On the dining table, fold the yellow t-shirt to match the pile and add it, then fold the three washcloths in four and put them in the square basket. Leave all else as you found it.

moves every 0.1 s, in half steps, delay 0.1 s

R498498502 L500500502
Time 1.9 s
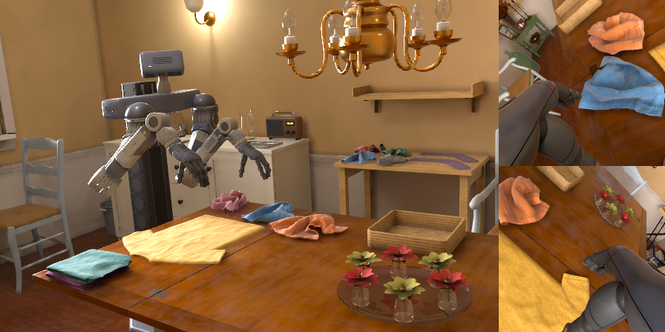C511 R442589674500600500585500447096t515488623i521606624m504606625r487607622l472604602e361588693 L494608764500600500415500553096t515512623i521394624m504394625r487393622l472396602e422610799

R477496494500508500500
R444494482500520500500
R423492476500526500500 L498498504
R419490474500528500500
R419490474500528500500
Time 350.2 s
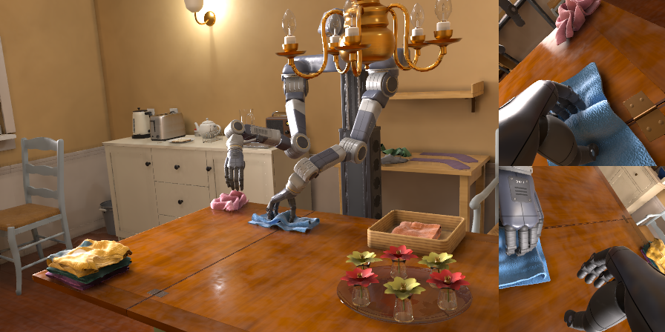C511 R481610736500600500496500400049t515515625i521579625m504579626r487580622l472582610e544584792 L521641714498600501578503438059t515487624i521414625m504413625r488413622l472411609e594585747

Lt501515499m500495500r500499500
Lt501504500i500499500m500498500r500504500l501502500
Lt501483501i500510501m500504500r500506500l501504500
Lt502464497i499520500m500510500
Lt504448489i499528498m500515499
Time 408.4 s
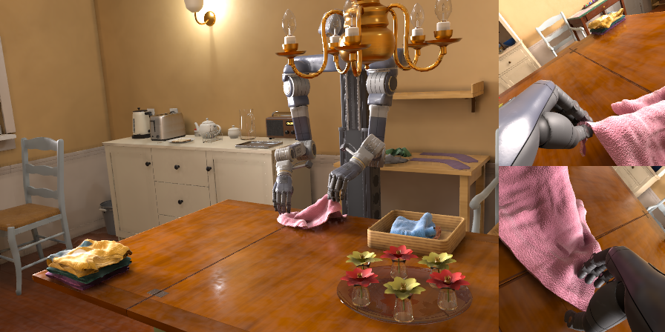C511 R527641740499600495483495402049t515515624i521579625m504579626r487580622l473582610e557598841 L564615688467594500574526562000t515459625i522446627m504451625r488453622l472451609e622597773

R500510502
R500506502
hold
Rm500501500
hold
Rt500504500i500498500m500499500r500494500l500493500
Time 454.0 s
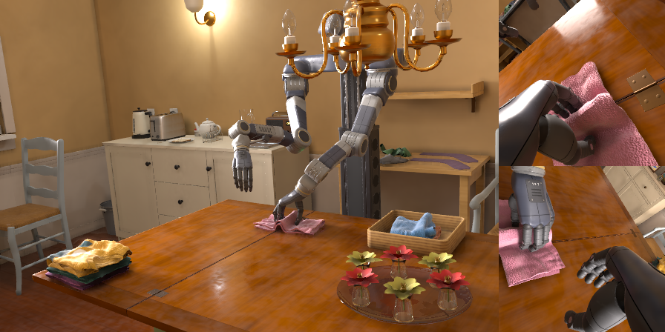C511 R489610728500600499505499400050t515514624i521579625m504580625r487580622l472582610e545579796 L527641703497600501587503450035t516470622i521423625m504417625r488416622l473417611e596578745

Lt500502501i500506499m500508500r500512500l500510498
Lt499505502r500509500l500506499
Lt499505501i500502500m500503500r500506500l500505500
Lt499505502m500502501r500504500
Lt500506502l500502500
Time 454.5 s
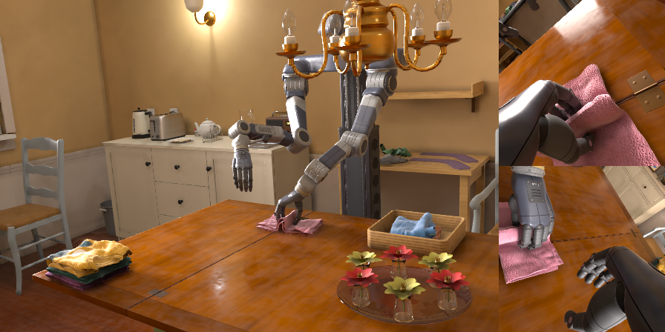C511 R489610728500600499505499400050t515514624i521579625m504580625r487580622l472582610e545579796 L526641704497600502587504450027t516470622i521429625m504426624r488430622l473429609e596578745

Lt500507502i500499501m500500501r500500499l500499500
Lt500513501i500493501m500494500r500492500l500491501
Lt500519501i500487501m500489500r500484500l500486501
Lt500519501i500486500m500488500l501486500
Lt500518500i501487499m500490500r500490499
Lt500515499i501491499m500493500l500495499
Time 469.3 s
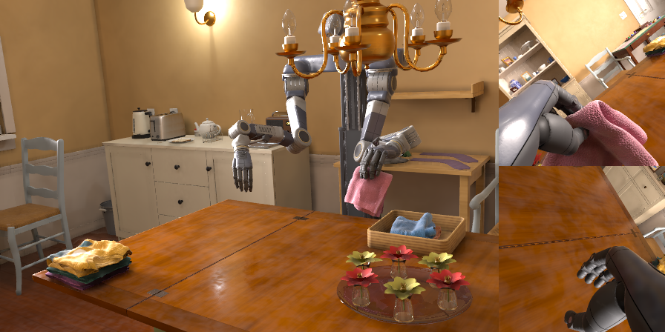C511 R489610728500600499505500400050t515514624i521579625m504580625r487580622l472582610e545579796 L589591653453579461561561551002t512457622i522442626m505439627r487447623l472448610e611590753

L549500469498480502500
L545502471498480502500
L539502474496482502500
L536502476496484502500
L532502479498486502500r501508496
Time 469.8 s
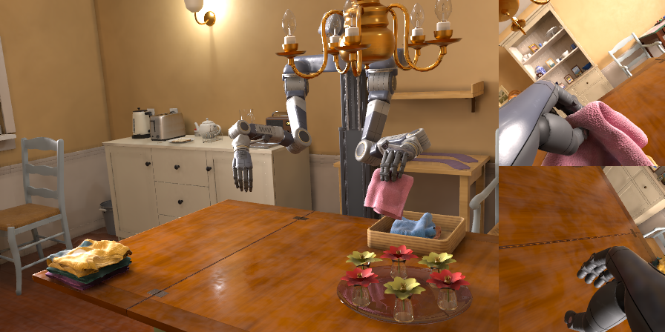C511 R489610728500600499505500400050t515514624i521579625m504580625r487580622l472582610e545579796 L602591643460577451549563560001t512457622i522442626m505439627r487446623l472448610e613589751

L528504483500488500500
L527506485500490500500e495492488
L523508486498492500500
L519510488498492500500
L519508490500492500500
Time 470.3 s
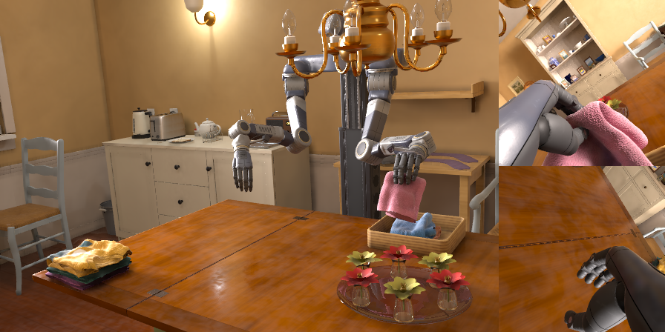C511 R489610728500600499505500400050t515514624i521579625m504580625r487580622l472582610e545579796 L610593637464576447542564564001t512457622i522442626m505439627r487449622l472448610e612588748

L515508492500494500500
L513508493500494498500
L512506495500494498500
L506502499
hold
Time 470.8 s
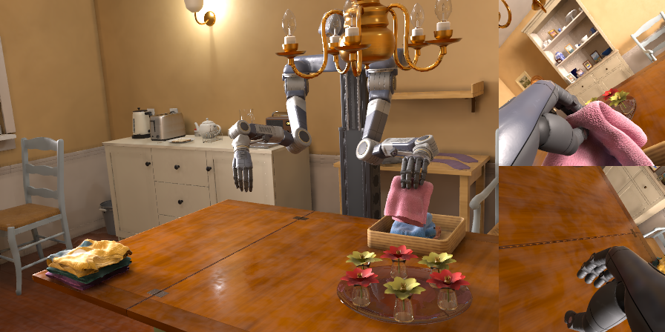C511 R489610728500600500505500400050t515514624i521579625m504580625r487580622l472582610e545579796 L614596634468577444539564566001t512457622i522442626m505439627r487448622l472448610e613588747

hold
L498498502
hold
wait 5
L500504502
L500510502
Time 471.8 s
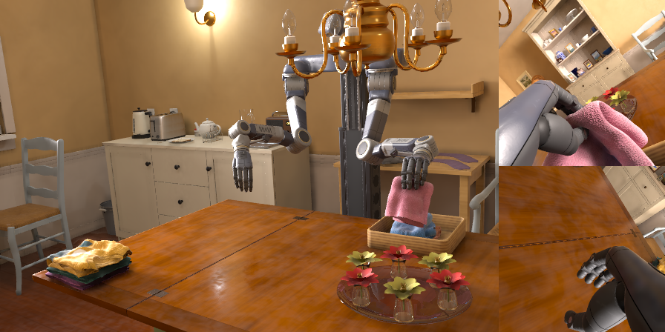C511 R489610728500600500505500400050t515514624i521579625m504580625r487580622l472582610e545579796 L614597634468577444539564566001t512457622i522442626m505439627r487448622l472448610e613588747

L500514502
L500514502
L500516504
L500518504
L500518502
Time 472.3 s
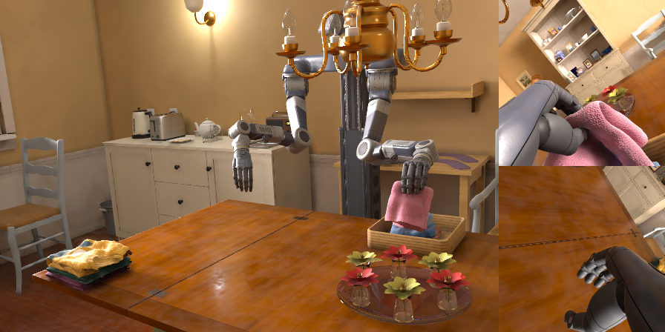C511 R489610728500600500505500400050t515514624i521579625m504580625r487580622l472582610e545579796 L614601634468577444539564566001t512457622i522442626m505439627r487448622l472448610e613588748

L500518502
L500520504
L500522504
L501520506
L505520508
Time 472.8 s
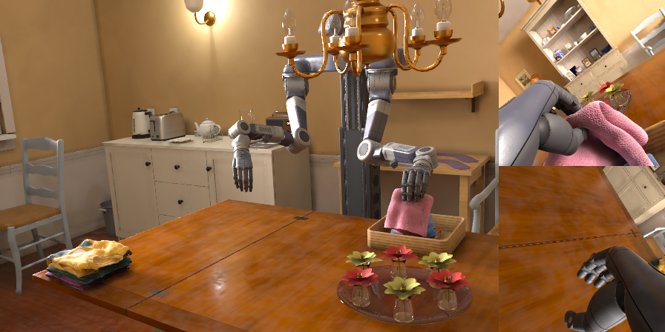C511 R489610728500600500505500400050t515514624i521579625m504580625r487580622l472582610e545579796 L614607634468577444539564566001t512457622i522442626m505439627r487448622l472448610e614589749

L507520513498500502500
L512520519
L514520523
L517520524
L517520526
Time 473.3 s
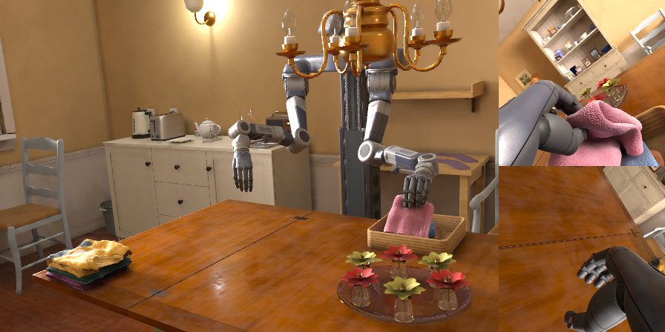C511 R489610728500600500505500400050t515514624i521579625m504580625r487580622l472582610e545579796 L617613637467576444538565566001t512457622i522442626m505439627r487448622l472448610e616591752

L517518526498500500500
L515518525
L512518523
L512518521
L512516521498500502500
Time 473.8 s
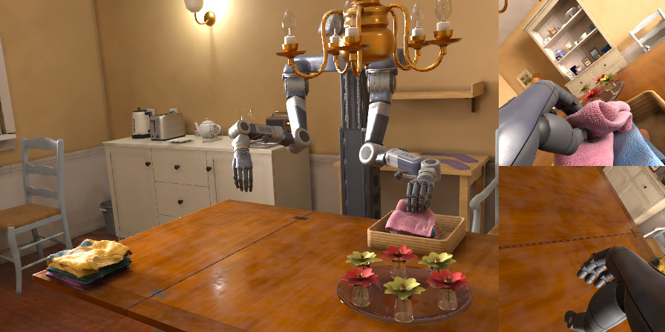C511 R489610728500600500505500400050t515514624i521579625m504580625r487580622l472582610e545579796 L621619644467575443538566565001t512457622i522442626m505439627r487448622l472448610e618593757

L514514521
L514514521
L512512521
L510510519
L510510517
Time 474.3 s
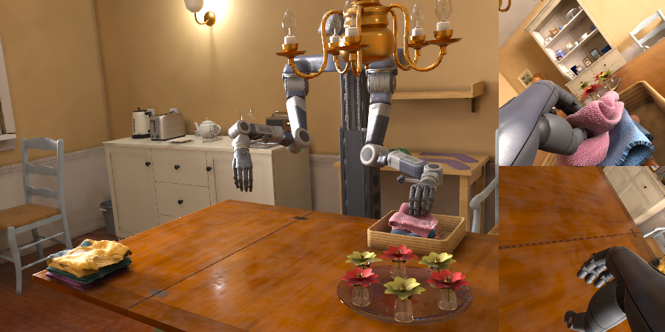C511 R489610728500600500505500400050t515514624i521579625m504580625r487580622l472582610e545579796 L625623649466575443537567565001t512457622i522442626m505439627r487448622l472448610e620595761

L510510517
L508508515
L507508513498500500500
hold
hold
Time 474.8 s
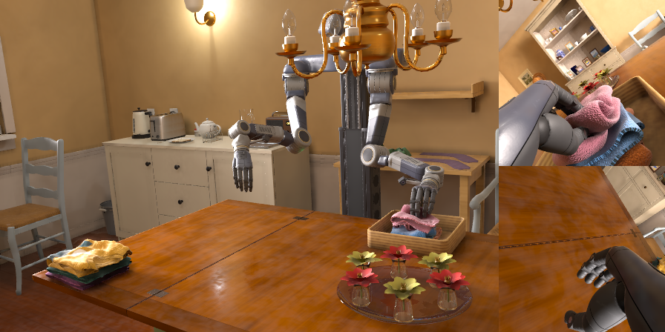C511 R489610728500600499505500400050t515514624i521579625m504580625r487580622l472582610e545579796 L627626653466574442538567564002t512457622i522442626m505439627r487448622l472448610e621596764

hold
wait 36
L503494508
L505490512498498502500
L507488513496498502500
L507488511494500503500
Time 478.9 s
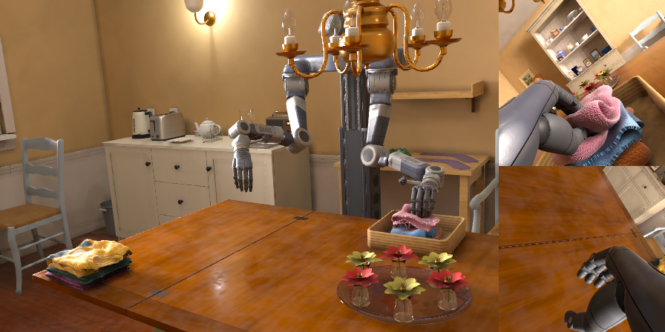C511 R489610728500600500505500400050t515514624i521579625m504580625r487580622l472582610e545579796 L628625654466574442537568564001t512457622i522442626m505439627r487448622l472448610e621596765

L505492512
L505494510496500502500
L503496510
L505496510498500502500
L505496510498500502500
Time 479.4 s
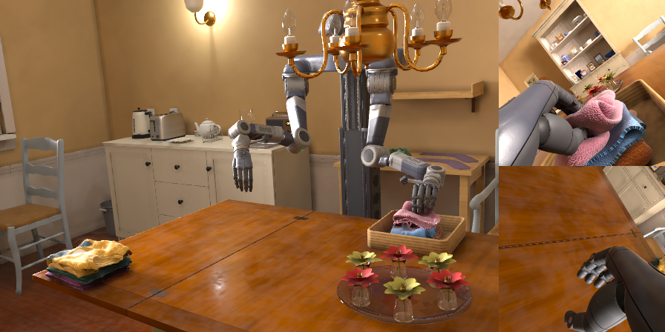C511 R489610728500600500505500400050t515514624i521579625m504580625r487580622l472582610e545579796 L629624656465571439536571561001t512457622i522442626m505439627r487448622l472448610e622597767

L505498510496500502500
hold
hold
hold
hold
L500496502
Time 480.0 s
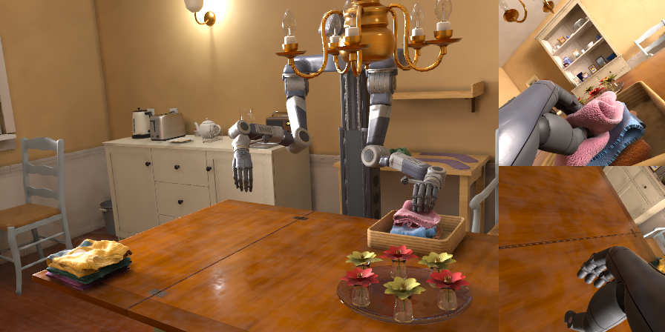C511 R489610728500600500505500400050t515514624i521579625m504580625r487580622l472582610e545579796 L630623657464569438535572560001t512457622i522442626m505439627r487448622l472448610e623597768

L500488502
L498480500e494498497
L498476500
L498472498
L498470496
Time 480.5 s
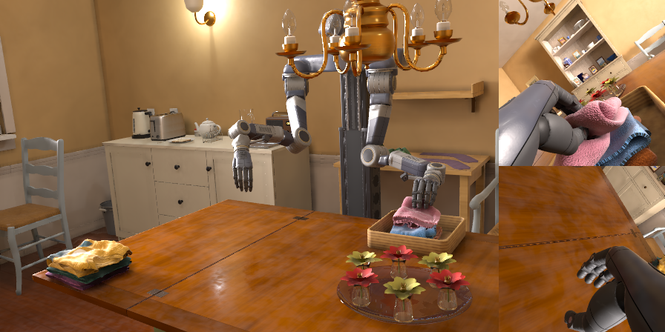C511 R489610728500600499505500400050t515514624i521579625m504580625r487580622l472582610e545579796 L630619657464569438535572560001t512457622i522442626m505439627r487448622l472448610e622597768

L495468494
L493466495
L493462493
L493458491
L493454489
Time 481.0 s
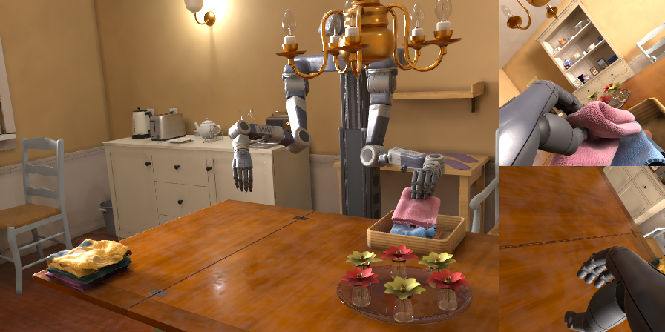C511 R489610728500600500505500400050t515514624i521579625m504580625r487580622l472582610e545579796 L628610654464569438535572560001t512457622i522442626m505439627r487449622l472448610e621596767

L488450485
L486448483
L486450479
L484456478
L481466476
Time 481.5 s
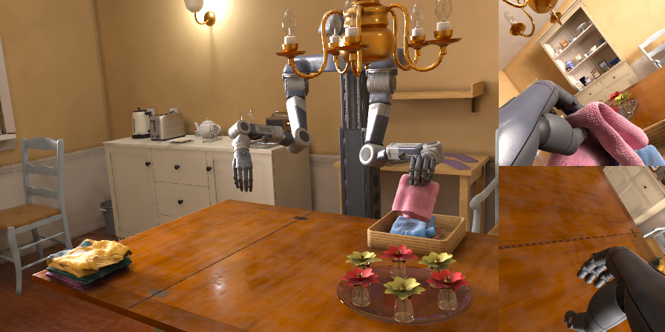C511 R489610728500600500505500400050t515514624i521579625m504580625r487580622l472582610e545579796 L625597649464569438535572560001t512457622i522442626m505439627r487449621l472448610e619595761

L481476474498498500500
L477482468
L474486464496500502500
L474490463
L474492464496500502500e483482468
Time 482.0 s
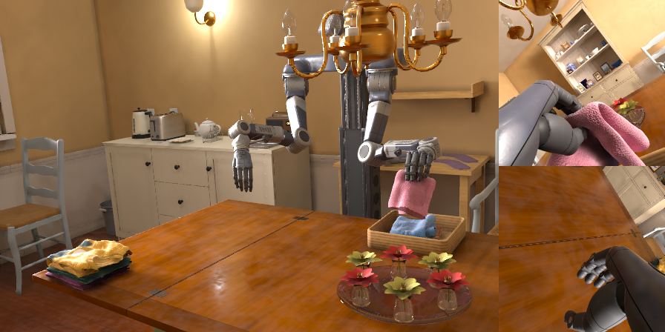C511 R489610728500600499505500400050t515514624i521579625m504580625r487580622l472582610e545579796 L619592640463568437534573559001t512457622i522442626m505439627r487449621l472448610e616591754

L477494468
L479498472
L481504474496498502500
L484508478
L486512481496500502500
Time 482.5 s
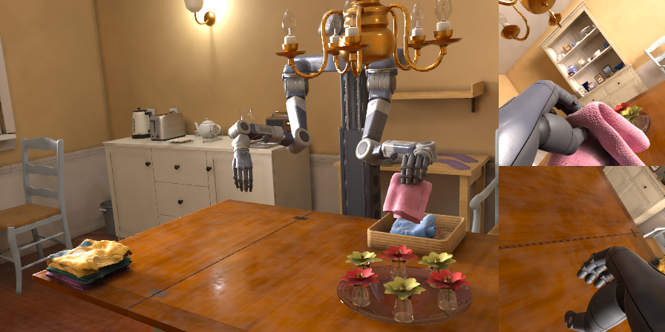C511 R489610728500600499505500400050t515514624i521579625m504580625r487580622l472582610e545579796 L612593630462566435533575557001t512457622i522442626m505439627r487449621l472448610e613587747

L486514483
L489512487498500500500
L491510491
L496506496
hold
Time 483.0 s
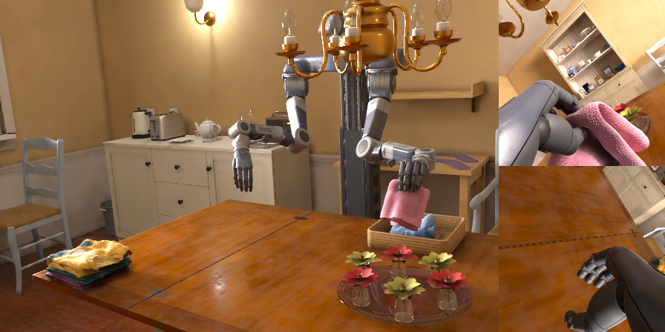C511 R489610728500600500505500400050t515514624i521579625m504580625r487580622l472582610e545579796 L609597626462565434533576556001t512456622i522442626m505439627r487449621l472448610e612586744

hold
hold
hold
hold
hold
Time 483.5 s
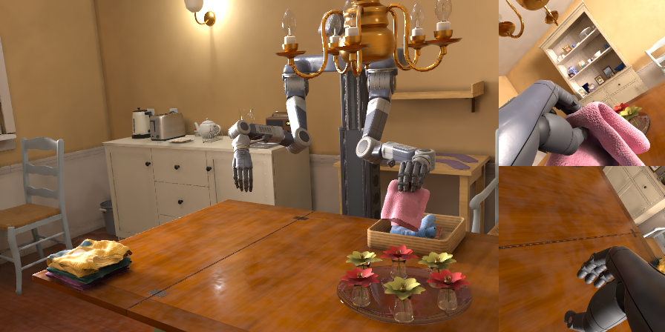C511 R489610728500600500505500400050t515514624i521579625m504580625r487580622l472582610e545579796 L609597626462565434532576556001t512456622i522442626m505439627r487449621l472448610e612585744

L500496504
hold
L500498504498500500500
L500498502
hold
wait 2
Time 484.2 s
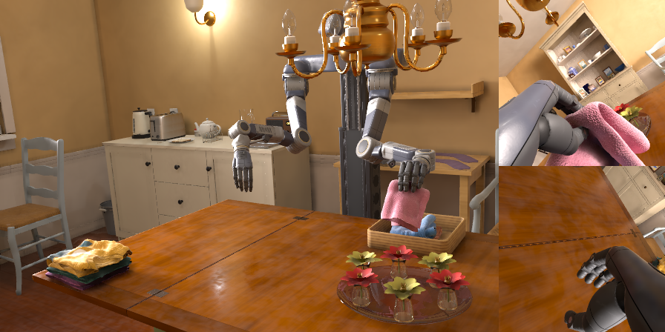C511 R489610728500600500505500400050t515514624i521579625m504580625r487580622l472582610e545579796 L609596626462564434532577556001t512456622i522442626m505439627r487449621l472448610e612586744

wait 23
Lt510462476
hold
hold
hold
hold
hold
hold
hold
L498502504500498500500
L500508504500498498500
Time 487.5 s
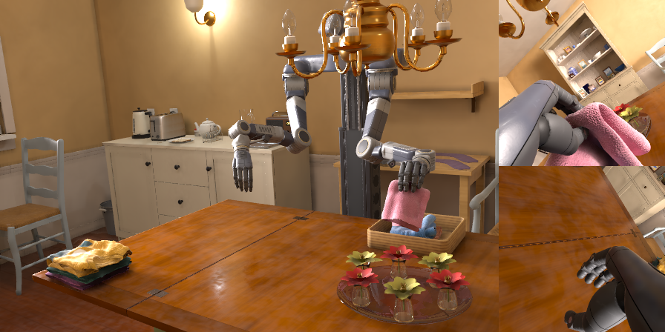C511 R489610728500600500505500400050t515514624i521579625m504580625r487580622l472582610e545579796 L609597626462564434532577556001t511457622i522442626m505439627r487449621l472448610e612586744

L501512506500498498500
L503512506500496498500
L503514506502496496500
L503514508502496496500
L503514510500496496500
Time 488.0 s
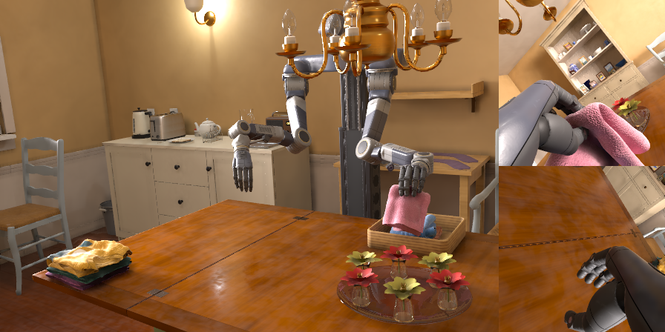C511 R489610728500600500505500400050t515514624i521579625m504580625r487580622l472582610e545579796 L610601626465566433533575557001t511457622i522442626m505439627r487449621l472448610e612587745

L503514512500496496500
L505514512502496496500
L507512513502496496500
L510512517502498496500
L510514519502498496500
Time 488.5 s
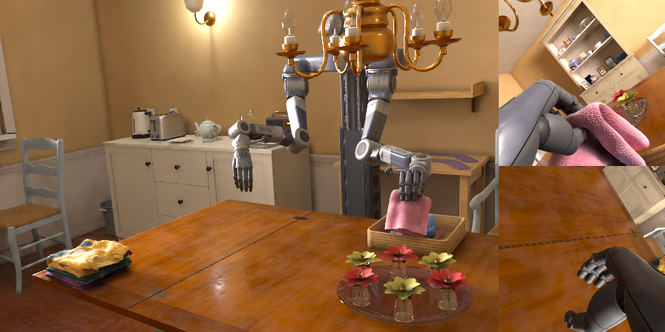C511 R489610728500600500505500400050t515514624i521579625m504580625r487580622l472582610e545579796 L612605629470568433534573559001t511457622i522442626m505439627r487449621l472448610e612588749

L512512521502498496500
L515512525502496496500
L515512525502496496500
L513512525502498496500
L514512523502498496500i497527487
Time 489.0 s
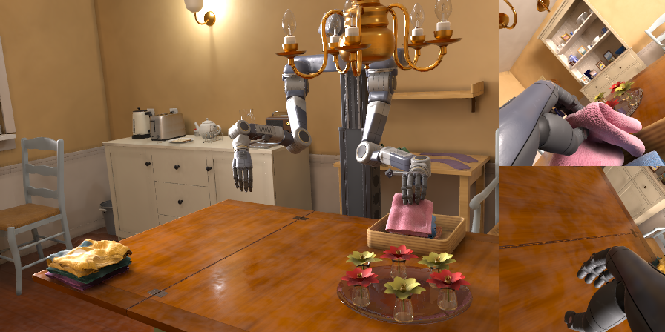C511 R489610728500600500505500400050t515514624i521579625m504580625r487580622l472582610e545579796 L615609635475570433535571561001t511457622i522442626m505439627r487449621l472448610e614591755

L514514523504498496500
L512514523
L512512523504500498500
L515512525506500495500
L514510523
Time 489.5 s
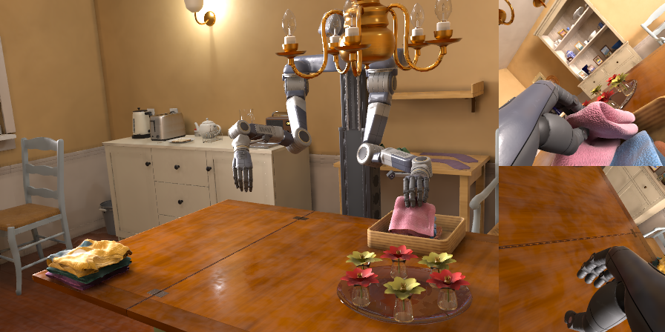C511 R489610728500600500505500400050t515514624i521579625m504580625r487580622l472582610e545579796 L619614641477573435537568564001t512457622i523443626m505439627r487449621l472448610e616594760

L512510523504498498500
L512510521504498498500
L514510521504500498500
L512508521504500498500
L512508519504500498500
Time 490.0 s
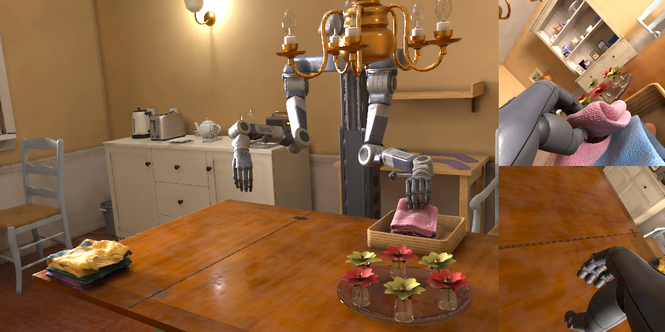C511 R489610728500600500505500400050t515514624i521579625m504580625r487580622l472582610e545579796 L623617646480576438538565566001t512457622i523443626m505439627r487449621l472448610e619596765

L510506517504500498500
L510506517504500498500
L510506517
L510504515502500498500
L507504513502500498500
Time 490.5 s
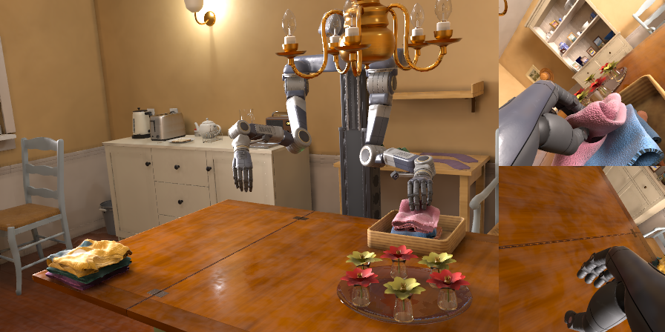C511 R489610728500600500505500400050t515514624i521579625m504580625r487580622l472582610e545579796 L626619650481578440539562568001t512457622i523443626m505439627r487449621l472448610e621597769

L507504513504500498500
L505502512
L503500508e494498501
hold
hold
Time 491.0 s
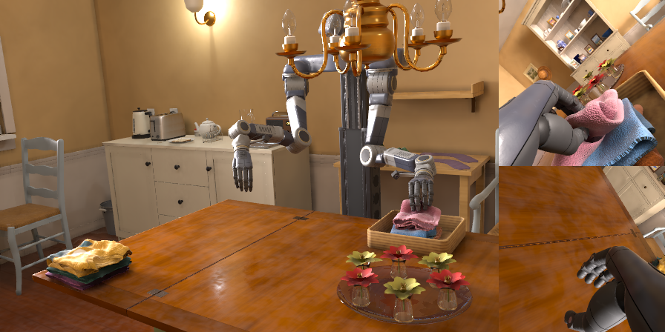C511 R489610728500600499505499400050t515514624i521579625m504580625r487580622l472582610e545579796 L627620653482579441540560569001t512457622i523443626m505439627r487449621l472448610e621597770

L500498502
hold
Lt509462477i496526487
L498498504506500497500t507474487i497517492m499511494r501499499l500495500
L496500504514502497500t504498498i498501497m499501497r500491500l499490500
L496500504516502496500t503514502i498492499m499494498r501489500l501488500
L496502504515502494500t504517503i499491500r501489500l500490500
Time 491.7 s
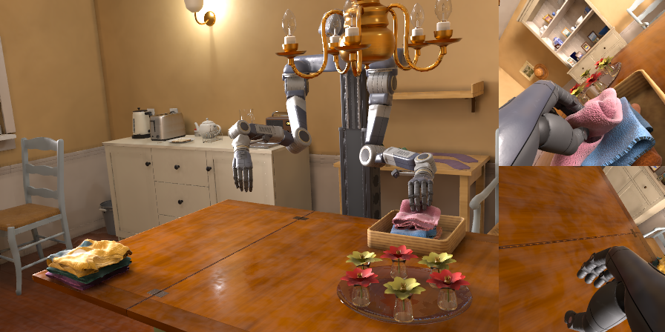C511 R489610728500600500505500400050t515514624i521579625m504580625r487580622l472582610e545579796 L627621653482582446541556572003t511457622i522441626m504438627r487446621l472444610e620596769

L496500504514502495500t504516502i499492500m500495499r500489500l500492500
L498500504516502496500r500494500l500494500
L498498504515502494500t500510500i500491500m500491500r499489500l501489500
L500498504515502494500t499508500i501492500m500491501r500491500l500489500
L500498504517500494500r500492500
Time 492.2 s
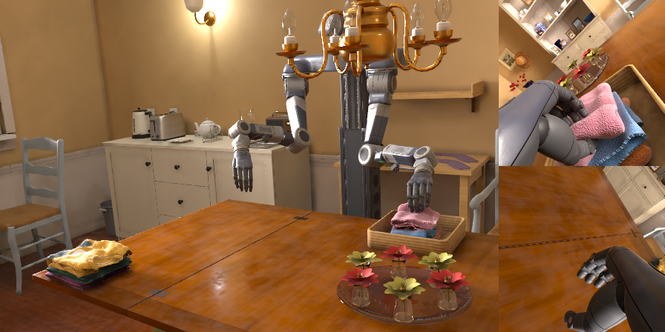C511 R489610728500600500505500400050t515514624i521579625m504580625r487580622l472582610e545579796 L626622654485590459545543578033t516478624i520430625m504430625r488430621l472429610e618595764

L500498502517500492500t500502500m500497500
L500498502517502492500i500499500
L500498502517502494500
L500498502517502494500
L500498502517500494500
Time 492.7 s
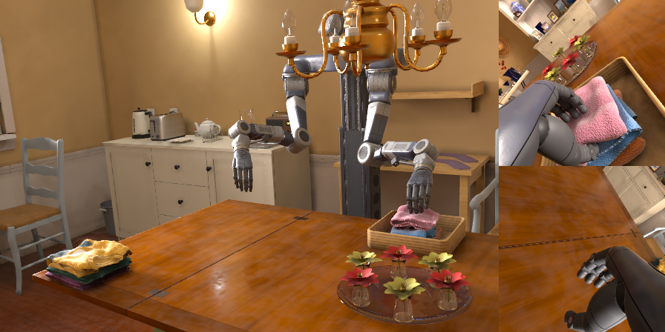C511 R489610728500600499505500400050t515514624i521579625m504580625r487580622l472582610e545579796 L627622655491596475548527583045t515483625i521423625m504423625r488423621l472421610e616593757

L503496506515500494500
L505492510515502492500
L505492512515500494500
L507492511515500494500
L505492512515500494500
